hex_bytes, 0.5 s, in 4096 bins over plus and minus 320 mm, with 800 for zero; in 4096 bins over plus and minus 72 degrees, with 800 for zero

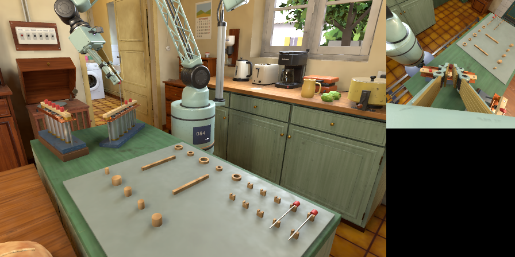R -353 146 1065, 56 82 -11, -20 0 -98, 12. Base. Camera 426, 0 34 94, 100 0 0

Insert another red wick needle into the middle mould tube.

71780294F800800800F65800800800
